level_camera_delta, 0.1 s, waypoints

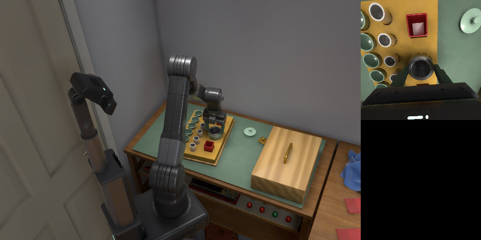R 59 1352 1427, 0 100 0, 93 0 -36, 69. Base. Camera 1445, -6 66 75, 100 9 0

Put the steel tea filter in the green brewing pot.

R500500500501501500511 B500500500
